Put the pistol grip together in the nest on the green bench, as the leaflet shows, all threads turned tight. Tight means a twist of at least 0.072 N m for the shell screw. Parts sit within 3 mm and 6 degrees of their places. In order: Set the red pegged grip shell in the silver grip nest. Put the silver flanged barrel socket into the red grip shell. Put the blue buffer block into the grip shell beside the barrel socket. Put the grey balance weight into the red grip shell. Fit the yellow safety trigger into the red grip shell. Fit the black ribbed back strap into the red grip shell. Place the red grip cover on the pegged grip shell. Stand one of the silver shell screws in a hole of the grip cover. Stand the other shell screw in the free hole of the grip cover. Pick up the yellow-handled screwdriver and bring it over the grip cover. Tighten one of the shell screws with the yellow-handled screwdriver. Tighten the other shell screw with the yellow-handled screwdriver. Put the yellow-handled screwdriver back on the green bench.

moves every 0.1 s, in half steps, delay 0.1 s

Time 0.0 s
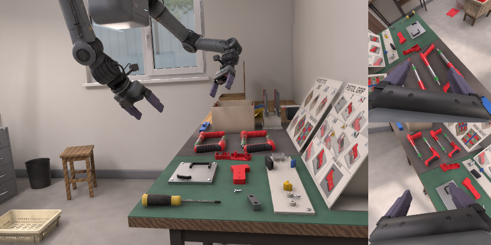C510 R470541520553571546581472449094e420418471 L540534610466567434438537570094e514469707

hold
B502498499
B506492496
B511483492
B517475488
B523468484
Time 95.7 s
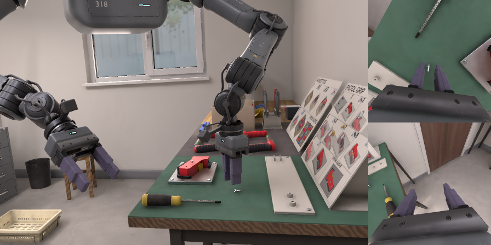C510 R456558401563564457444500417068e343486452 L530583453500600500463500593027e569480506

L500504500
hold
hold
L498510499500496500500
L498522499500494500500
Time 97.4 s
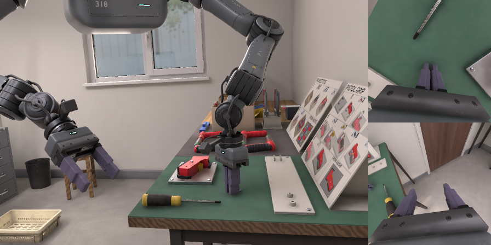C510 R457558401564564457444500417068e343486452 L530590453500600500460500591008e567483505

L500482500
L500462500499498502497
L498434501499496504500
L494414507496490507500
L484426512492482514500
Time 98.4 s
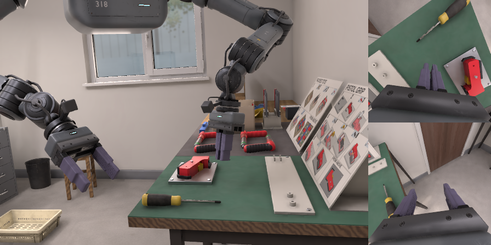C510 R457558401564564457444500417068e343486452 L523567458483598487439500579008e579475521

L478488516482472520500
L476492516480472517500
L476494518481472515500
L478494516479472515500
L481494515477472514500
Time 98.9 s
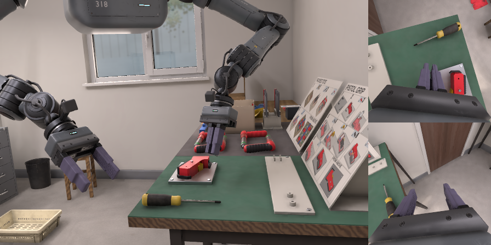C510 R457558401564564457444500417068e343486452 L517564462474590465420500560008e582475541

L480494517477470514500
L480496517478470512500
L481496515476472510500
L483496516474472509500
L482496518474472509500
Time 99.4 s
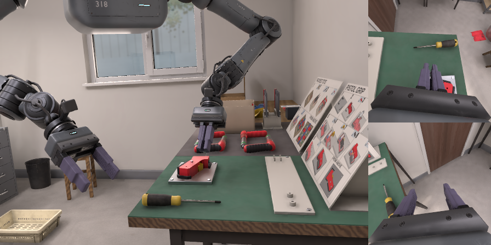C510 R457558401564564457444500417068e343486452 L511563467477577440406500535008e579476556

L483496516475470507500
L483496516474470505500
L485496516474470503500
R501500502 L486496519475470501500
R511502514500494500500 L486498519473470498500
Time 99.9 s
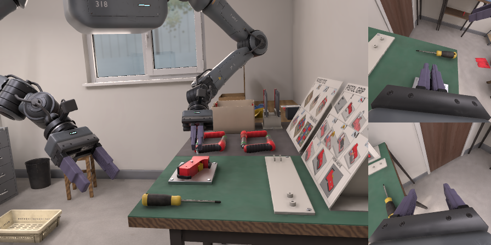C510 R457558401563564457444500417068e344486452 L507562472492559420400499509008e568487565

R524504530500488500500 L486498519473470498500e427552513
R545508553500480500500 L486498519473470498500
R563512574500472500500 L486498519474470496500
R573514585500470500500 L487500521475470494500e401542529
R571512588500468500500 L487502521475472492500e388534537
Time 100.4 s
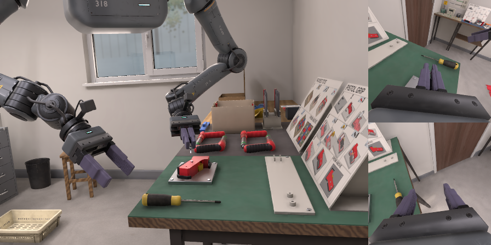C510 R466560412569564467457500410068e347489452 L503561477518537409402499481008e548500570

R571514590502468501500 L487508523478472491500e384526530
R568512585502468501500 L487514521480474492500e386522518
R560512572500472500500 L492528514485480493500e402516508
R549508559501478498500 L495540509490488497500e421510499
R533506541501484498500 L499536504e449504497
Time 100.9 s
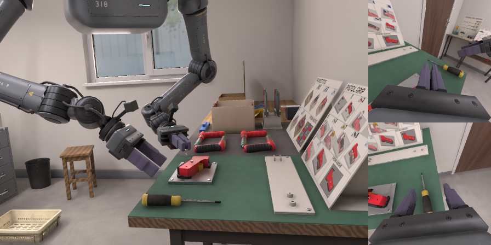C510 R485563435576565488485500401068e359498452 L500565483541517411409500458008e518507577

R518504524500490500500 L499526502e471502500
R509500511 L500514500
R501500502
hold
hold
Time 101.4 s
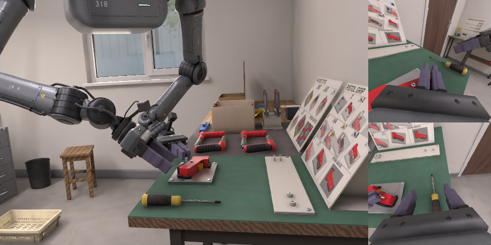C510 R490564441577564495493500400068e363500452 L499571483543515411410500456008e510508576

L500504500498500499500
L498508501496500501500e483500501
L498508499e482498505
L499506502e488496507
L502506501e488496505
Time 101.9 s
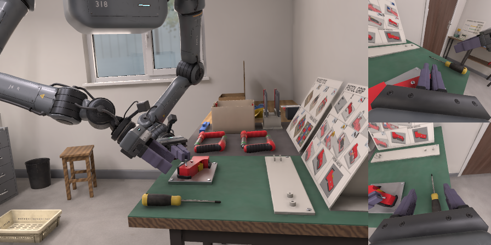C510 R490564441576564495493500400068e363500452 L499572483543514411410498456008e508508577

L500508500e489498503
L498508499e489498503
L500508500e489498503
L500506500
hold
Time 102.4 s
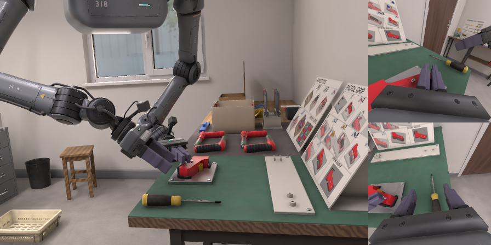C510 R490564441577564495493500400068e363500452 L499574484543514411410498456008e504507578

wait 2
L500502500
L500506500
L500508500
L500508500
hold
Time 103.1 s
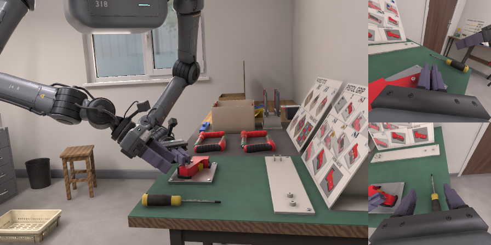C510 R490564441577564495493500400068e363500452 L499575484543514411410498456008e503507577

hold
hold
L500500500500500500510
hold
hold
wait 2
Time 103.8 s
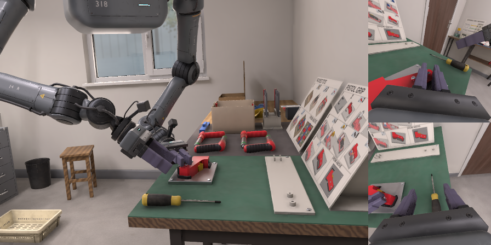C510 R490564441577564495493500400068e363500452 L499576483543514411410498456018e503507576

hold
L500494500
L500484500
L500466500
L500446500
L502440501
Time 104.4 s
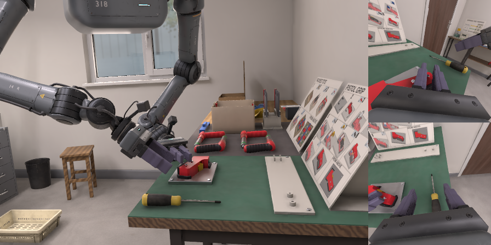C510 R490564441577564495493500400068e363500452 L499572483543514411410498456018e505507579

L499446502
L500458500
L498472499
L500486500
hold
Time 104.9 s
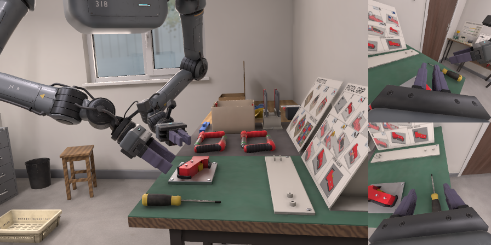C510 R490564441577564495493500400068e363500452 L499559483543514411410498456018e512503584

hold
hold
R500498500 L500496500
R500488500e500488500 L500488500e500488500
R500474500e500474500 L500476500e500474500
R500462500e500464500 L500464500e500464500
